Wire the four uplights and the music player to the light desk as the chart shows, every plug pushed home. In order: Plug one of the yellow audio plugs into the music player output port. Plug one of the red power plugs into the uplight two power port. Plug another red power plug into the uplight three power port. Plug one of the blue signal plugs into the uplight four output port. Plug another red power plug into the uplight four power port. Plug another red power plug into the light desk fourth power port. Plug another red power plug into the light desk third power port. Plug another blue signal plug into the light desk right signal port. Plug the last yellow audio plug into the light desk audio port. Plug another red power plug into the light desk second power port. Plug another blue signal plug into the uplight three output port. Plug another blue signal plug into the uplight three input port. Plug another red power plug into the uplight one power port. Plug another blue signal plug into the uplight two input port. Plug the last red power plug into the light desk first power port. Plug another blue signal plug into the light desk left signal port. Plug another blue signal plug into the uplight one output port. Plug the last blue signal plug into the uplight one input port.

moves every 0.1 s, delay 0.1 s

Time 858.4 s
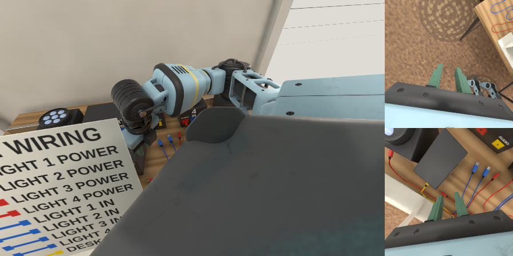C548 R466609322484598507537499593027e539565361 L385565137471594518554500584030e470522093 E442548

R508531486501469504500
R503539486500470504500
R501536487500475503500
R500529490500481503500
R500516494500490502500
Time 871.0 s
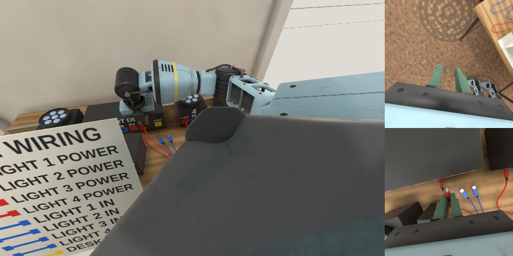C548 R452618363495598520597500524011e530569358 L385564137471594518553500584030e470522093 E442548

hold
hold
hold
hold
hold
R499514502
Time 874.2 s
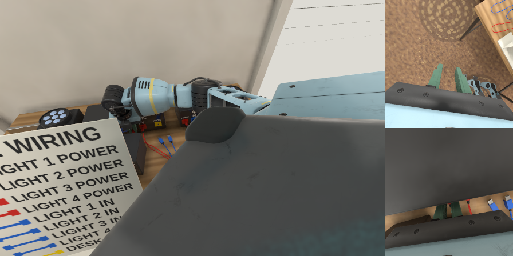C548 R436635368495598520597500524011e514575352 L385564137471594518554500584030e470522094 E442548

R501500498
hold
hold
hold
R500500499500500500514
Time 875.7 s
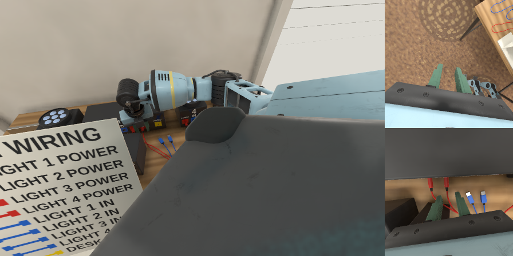C548 R455628360493599513589500546031e534572358 L385564137471594518554500584030e470522093 E442548

R541500488495484497500
R535500490496487497500
R525500493497491498500
R513501496498495499500
hold
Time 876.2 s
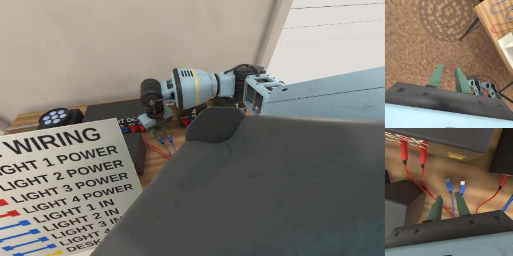C548 R470628356495600506578500563031e548569360 L385564137471594518554500584030e470522093 E442548

hold
R500500500500500499500
hold
hold
R498511502500501500500
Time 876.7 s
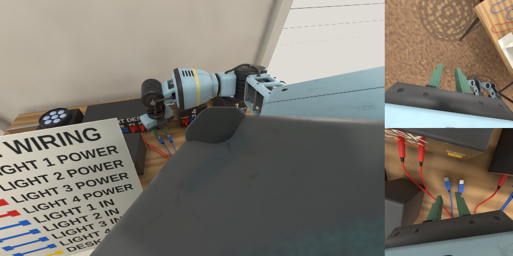C548 R471628355496600505577500563031e548569360 L385564137471594518554500584030e470522093 E442548

R496522505
R496529506500502500500
R496530505
R498526502
R499518501
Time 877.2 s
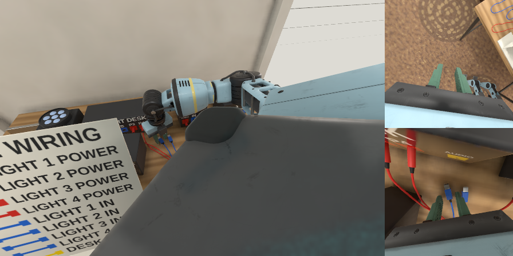C548 R469642358496600505579500561031e546574358 L385564137471594518554500584030e470522093 E442548

R500509501
R500504500
hold
hold
R500502500500500500469
hold
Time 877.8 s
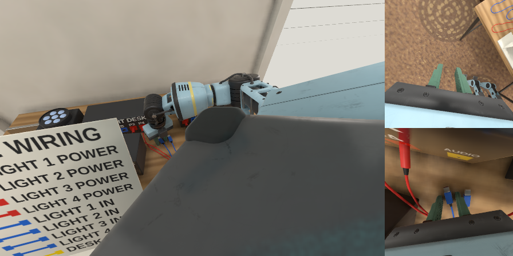C548 R469644358496600505579500562027e545575358 L385564137471594518554500584030e470522093 E442548

hold
hold
hold
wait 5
R500490500500501500500
R499476501500502500500
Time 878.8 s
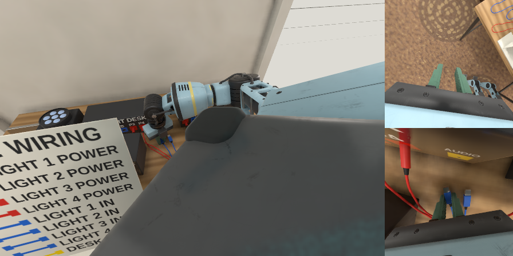C548 R469643358496600505579500561014e545574358 L385564137471594518554500584030e470522093 E442548

R493462503500506500500
R487459504500511500500
R480464506500514500500
R475473507500516499500
R472483506500516499500
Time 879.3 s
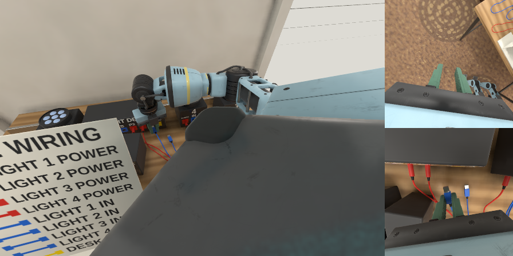C548 R460624361497600506590500544014e538570359 L385564137471594518553500584030e470522093 E442548

R472490505500514500500
R475493504500512500500
R480495504500510500500
R489498502
R496499501
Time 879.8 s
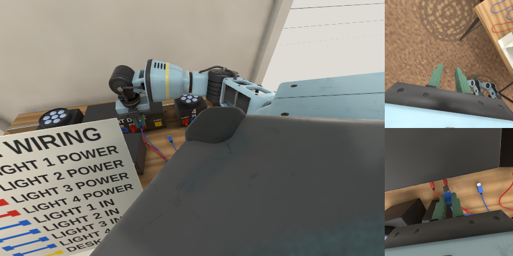C548 R449620363499600506597500525014e525570357 L385564137471594518553500584030e470522093 E442548

R500500500501500501500
hold
hold
hold
R496511500499501500500
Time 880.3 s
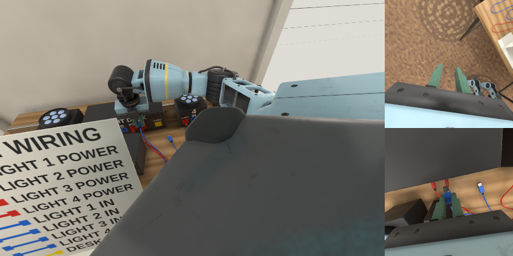C548 R449620363498600507597500525014e526570357 L385564137471594518554500584030e470522093 E442548

R491522499
R483522497
R476515495
R472509494
R471506494
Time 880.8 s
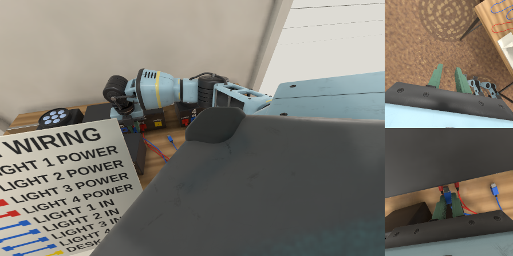C548 R439629361498600506597500524014e516574353 L385564137471594518553500584030e470522093 E442548

R472505495
R475507496
R482512498
R490515500
R496511503
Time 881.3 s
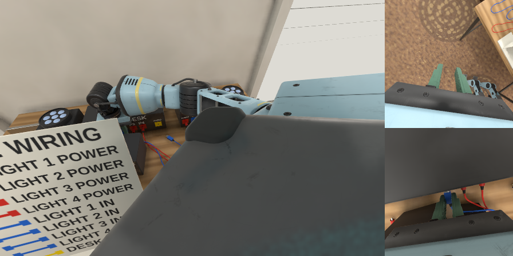C548 R428634360498600507597500524014e505574347 L385564137471594518553500584030e470522093 E442548

R498504505
R498500505
R498500505
R499500504
hold
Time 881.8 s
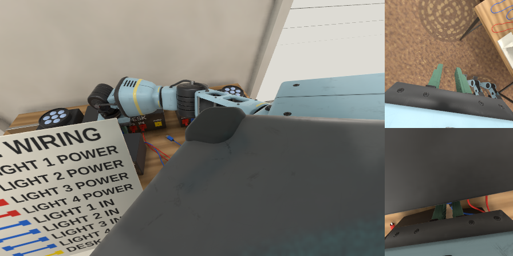C548 R427636363498600507597501524014e503575346 L385564137471594518554500584030e470522093 E442548

hold
hold
hold
R499501503
R498500507
R498500509
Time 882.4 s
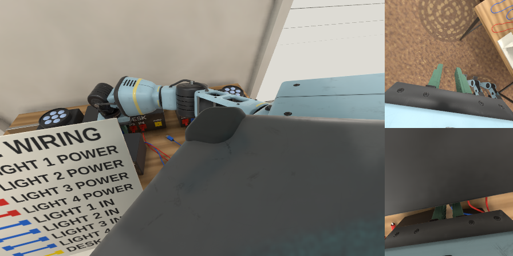C548 R427635364498600507597501524014e502574346 L385564137471594518554500584030e470522093 E442548

R498500509
R498500508
hold
hold
hold
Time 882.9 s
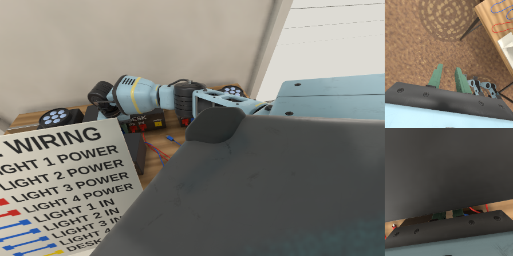C548 R426635366498600506597501524014e501574345 L385564137471594518554500584030e470522093 E442548

R500500501
R500500499
R501500498
hold
hold
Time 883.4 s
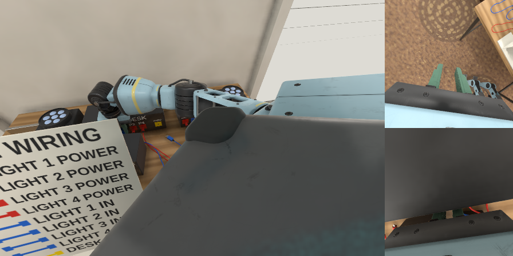C548 R426635365497600507597501524014e502574345 L385564137471594518554500584030e470522093 E442548

R500500499500500500514
R500500500500500500512
R500500501
R500498500
R502486497
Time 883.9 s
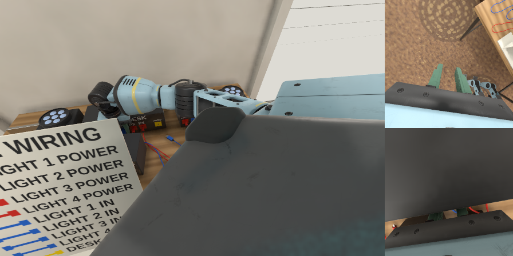C548 R426635365497600507597501524026e502574345 L385564137471594518554500584030e470522093 E442548

R505472493500501500500
R511460490500503499500
R517456488499506499500
R527461488499510499500
R535469488499515499500
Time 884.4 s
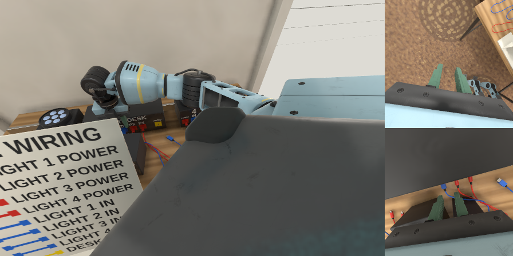C548 R434616360499600507599500515026e510568352 L385564137471594518554500584030e470522093 E442548

R540477489499518499500
R541483490499519499500
R541487491498520500500
R540489491498519500500e535494510
R539490490499519500500e535489509
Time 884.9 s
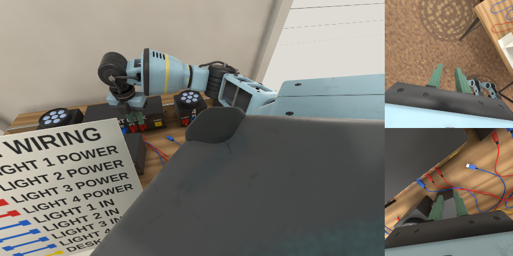C548 R455607354500600505598501481026e529566359 L385564137471594518554500584030e470522093 E442548

R537493490499519500500e533491507
R535497490498520500500e532495505
R534500490498520500500
R533501490499519500500
R533501490499519500500
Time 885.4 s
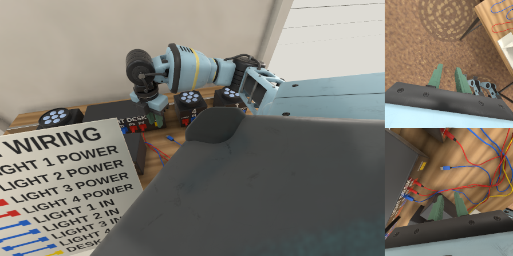C548 R474605347501600503585501448026e547562361 L385564137471594518554500584030e470522093 E442548

R532501490499519500500
R533501489499519500500
R532501490499519500500
R531501490499519501500
R526501492499515501500
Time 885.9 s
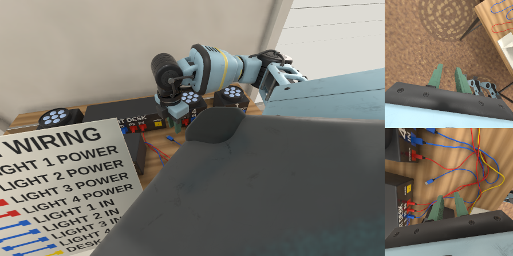C548 R491605342500600501562500421026e565558360 L385564137471594518554500584030e470522093 E442548

R519501494499511500500
R510500497499506500500
R503500499
hold
hold
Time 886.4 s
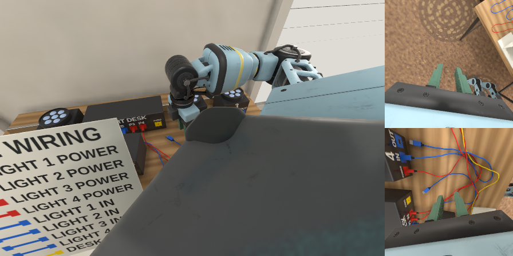C548 R497605340500600500553500415026e571555358 L385564137471594518554500584030e470522093 E442548

R500500500
hold
B503503499
B511509497
B521517494
B529523491
B532526490
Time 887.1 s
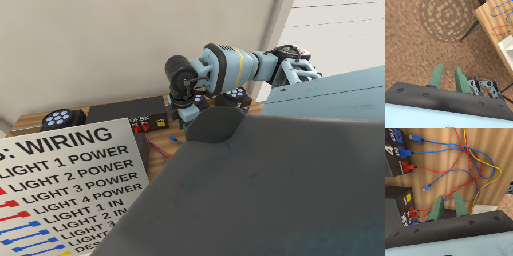C548 R496605340500600500553500415026e571555359 L385564137471594518553501585030e472522093 E442548

B528523492
B518515495
B507506498
hold
hold
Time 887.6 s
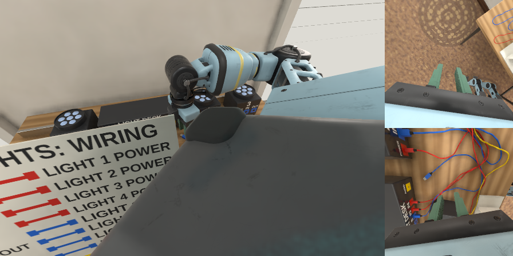C548 R497605340500600500553500415026e570555359 L385564137471594518554500584030e470522093 E442548

hold
hold
hold
hold
R503500501
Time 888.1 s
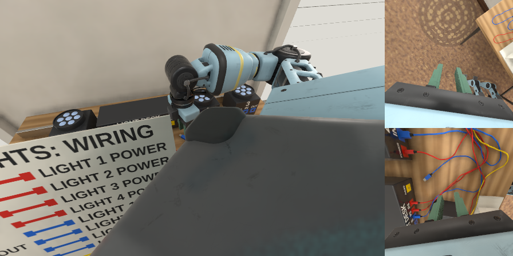C548 R497605340500600500553500415026e571555359 L385564137471594518554500584030e470522093 E442548

R512502504
R523505507
R536508511500499500500
R544509514
R548509513500499500500
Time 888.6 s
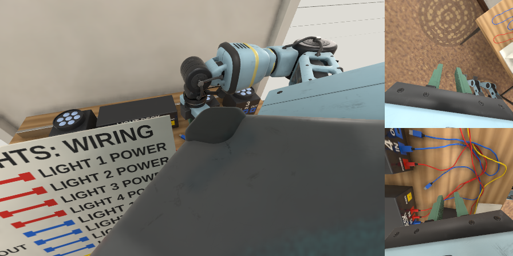C548 R511608344500600500554500416026e586544352 L385564137471594518554500584030e470522093 E442548

R548507511
R548505508500499499500e536465467
R549503505e533467464
R549501501500499500500e530467460
R548500499500499500500e525470460
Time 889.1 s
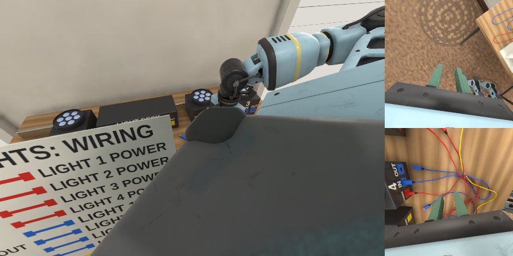C548 R537610348500600500555500416026e605525333 L385564137471594518554500584030e470522093 E442548

R540500498e519478466
R529499499
R515500499
hold
hold
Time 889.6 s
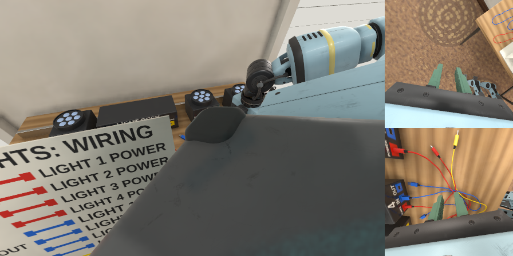C548 R550611347499600500555501417026e611518322 L385565137471594518554500584030e470522093 E442548

hold
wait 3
R501500501
hold
hold
R500500501500499500500
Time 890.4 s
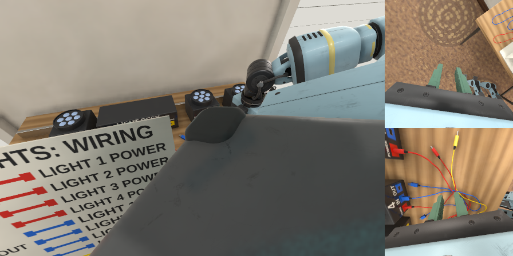C548 R550611347500600500555500417026e611518322 L385565137471594518554500584030e470522093 E442548

hold
R499499500
R497490497
R494479495
R492468494
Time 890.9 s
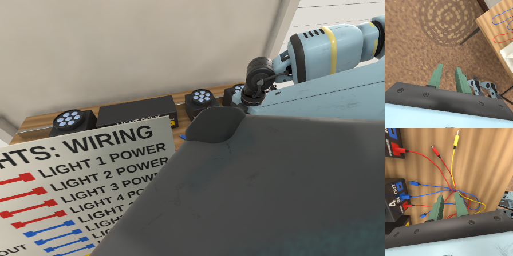C548 R549606346500600500556501417026e611517321 L385565137471594518554500584030e470522093 E442548

R490463494
R491468494
R494477495
R497488498
hold
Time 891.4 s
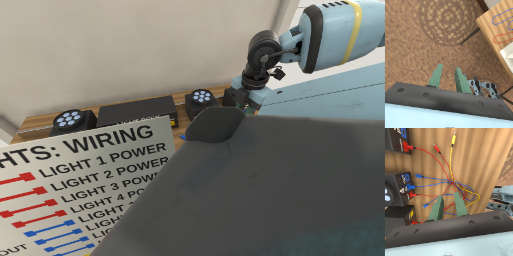C548 R545592344500600501556501417026e613514317 L385565137471594518554500584030e470522093 E442548

R500500500
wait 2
R499500500
R499500500500500499500
R498500501500498499500
R496499501500497498500
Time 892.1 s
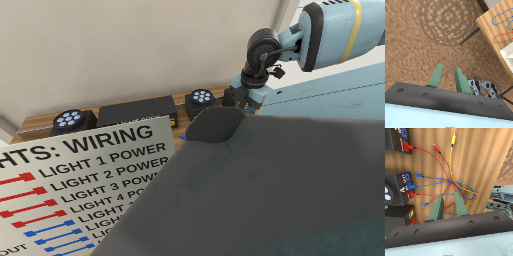C548 R544592344501600500557500418026e612514318 L385565137471594518554500584030e470522093 E442548

R495499502501497498500
R494499502501496498500e492498509
R492499501501494497500e490497512
R490499501501493497500e488497515
R488499501501493497500e487498516
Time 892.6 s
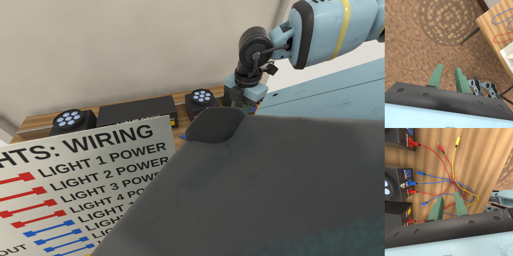C548 R541591345506600502564498423026e608513324 L385564137471594518554500584030e470522093 E442548

R487499501501493497500e486499517
R486500500501492497500e485501518
R484501499501491497500e484502520
R482502498500491497500e482505522
R481502497500491498500e482507521
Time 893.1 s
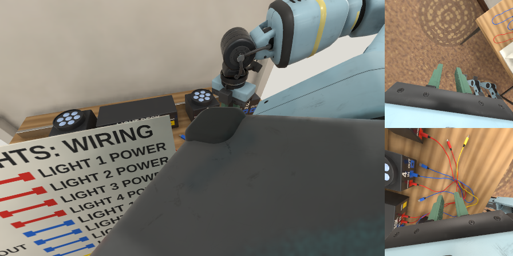C548 R533591344511599505575495434026e599514335 L385564137471594518553500584030e470522093 E442548

R480503495500490499500e482509521
R480504494499490500500e482512520
R479505493499491500500e482515521
R479506492498492500500e482517520
R479506491498493501500e484521519
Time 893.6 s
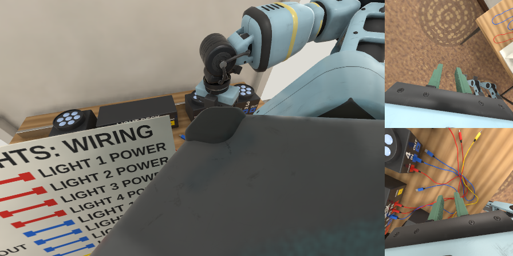C548 R523593342512599506585493447026e591519344 L385564137471594518553500584030e470522093 E442548

R480506490497493502500e486525517
R482505490497494503500e489526514
R483506490496496504500e491527511
R485506491496498504500e493530509
R488506492496499504500e496532507
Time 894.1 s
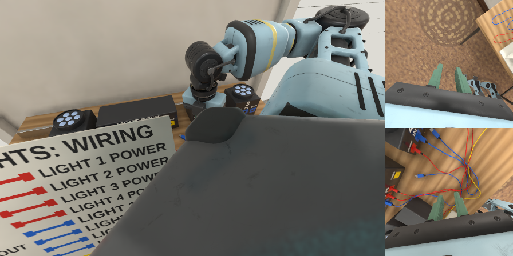C548 R512596336506600500591494458026e583536353 L385564137471594518554500584030e470522093 E442548

R491505494496500505500e499532504
R493505496496502505500e502532501
R496504498496504504500e505532498
R501505500497506503500e509533494
R505505503497508503500e513531490
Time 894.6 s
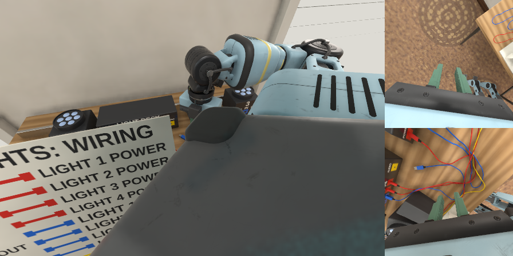C548 R508599334498600493589498454026e585553353 L385565137471594518554500584030e470522093 E442548

R509504506497509503500e516526487
R513505508498510502500e518523485
R517504509499511501500e518519483
R521504511499513500500e521516480
R525504512499513499500e522513478
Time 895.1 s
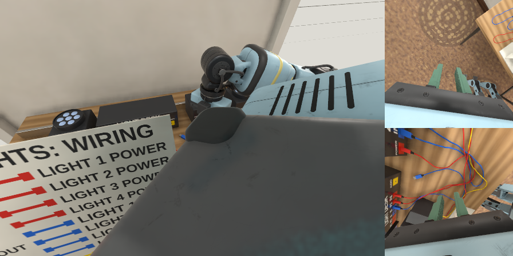C548 R516601338493599490578500438026e595565343 L385564137471594518554500584030e470522093 E442548

R528503513500513498500e521508478
R531502512501514497500e521505477
R534501512502515496500e521503476
R536499511502514495500e521500476
R538498510502513494500e521496476
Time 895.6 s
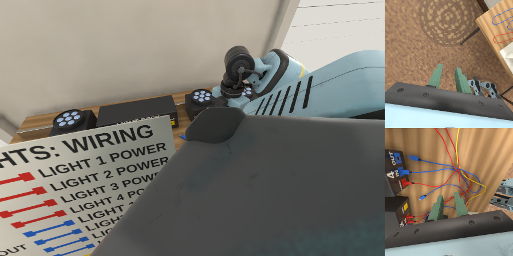C548 R532602345496600493560497420026e607569330 L385564137471594518554500584030e470522093 E442548

R537497509503513494500e519493477
R538495508503513493500e519492477
R537493507503512493500e518489478
R536492506504511493500e515489479
R533491504504510493500e512488482
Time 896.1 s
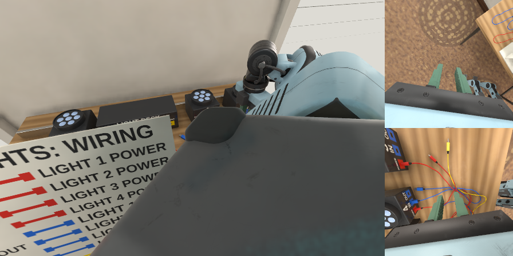C548 R550600349505600498542496409026e616565320 L385564137471594518554500584030e470522093 E442548

R530490503503509494500e512486483
R528490502503508494500e510489483
R525490502503507494500e509488486
R522491501503506495500e506488488
R518492501502505496500e505491490
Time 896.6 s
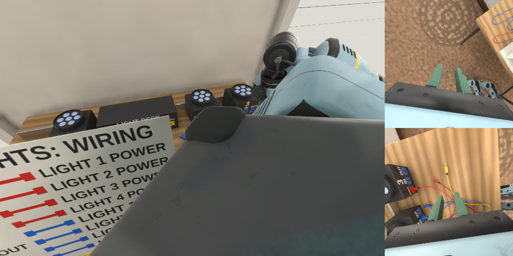C548 R566595351516599503526499403026e622558309 L385565137471594518553500585030e470522093 E442548

R515493500502504496500e505494491
R511494500502504497500e503493494
R507496500
R504499500500501499500
hold
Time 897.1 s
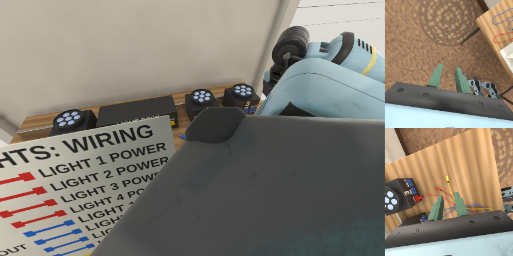C548 R571592351520598504520500402026e624555306 L385564137471594518554500584030e470522093 E442548

R500500500
hold
hold
R503513501
R506528502
R508540504
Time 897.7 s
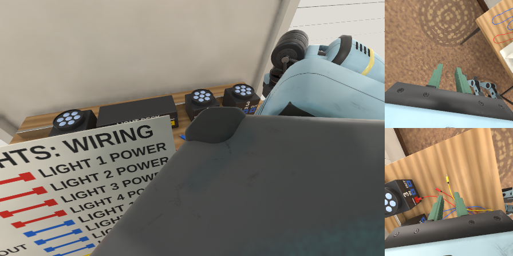C548 R572598351520598504520500402026e624556304 L385564137471594518554500584030e470522093 E442548

R509546504
R510549504500501500500e501512490
R510550504e500520490
R510550504e499518493
R510550503e498513496 Le500502500
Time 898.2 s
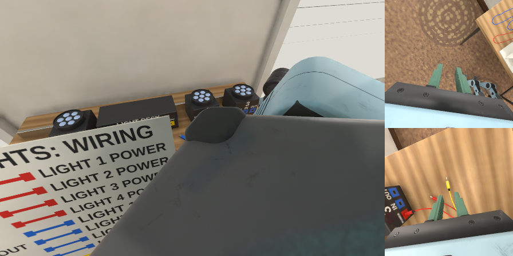C548 R578623354520598503519499402026e625563299 L385564137471594518554500584030e470522093 E442548

R508546503
R506539502501500500500
R503531501
R501521501
R500511501
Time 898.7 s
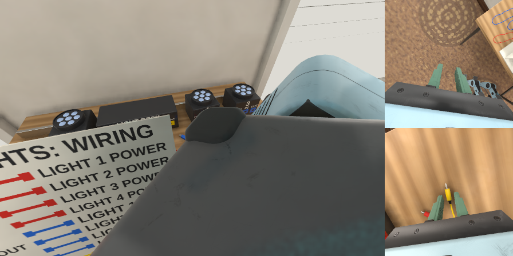C548 R580642355521598504519500402026e623567299 L385564137471594518554500584030e470522093 E442548

hold
hold
R500502500500500500474
hold
hold
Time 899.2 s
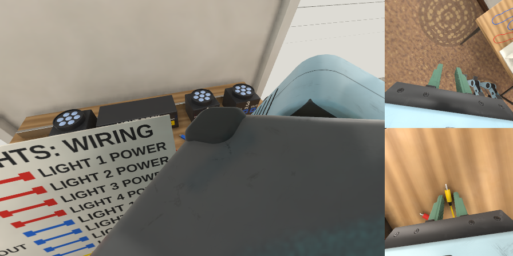C548 R581643355521598505519500402012e623568300 L385564137471594518554500584030e470522093 E442548

hold
R500502500
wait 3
R498488501500498500500e501500497
R496475502500494500500e500504494
R492471507500484500500e500500499
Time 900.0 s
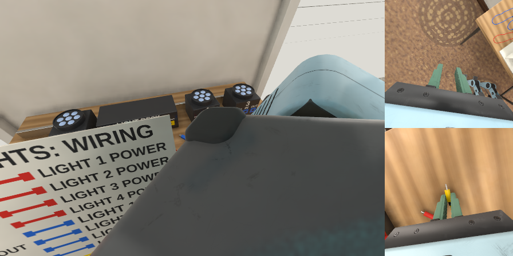C548 R580640355521598505522501402010e623568299 L385564137471594518554500584030e470522093 E442548

R488476511499475500500
R482480513499470500500e498496511
R475483514499469500500e495504514
R465486512499470500500
R455487510499471500500
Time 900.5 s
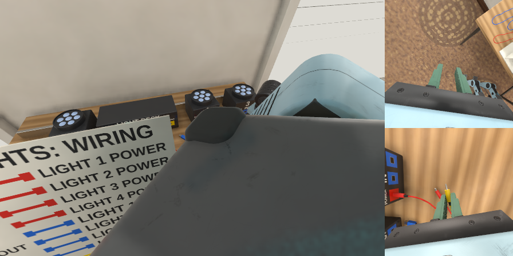C548 R568628361515598515569500428010e621568306 L385564137471594518553500584030e470522093 E442548

R449489509500474500500
R448491507500476501500
R447492506500478501500
R447493505500479501500
R447495503499480500500
